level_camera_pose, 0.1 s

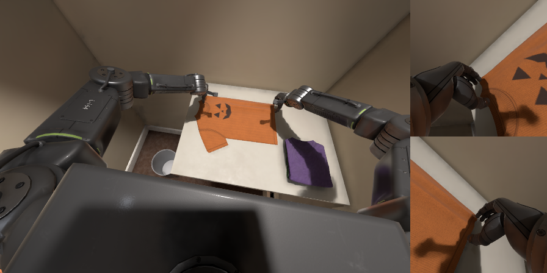R 373 576 467, 0 100 0, 17 0 99, 41, tips 13 12 105, 18 66 105, 3 66 105, -11 67 102, -23 69 92. L -4 576 530, 0 100 1, -17 1 -99, 42, tips 12 -12 104, 17 -67 105, 3 -66 105, -11 -67 102, -24 -69 92. Base. Camera 639, 0 89 45, 100 0 0
R593644367500600500517500599041t500500500i500500500m500500500r500500500l500500500 L499644382500600501483501401042t500500500i500500500m500500500r500500500l500500500 B500500500

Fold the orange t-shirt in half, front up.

R592644357500600500517500599041 L498644372500600500483500401041
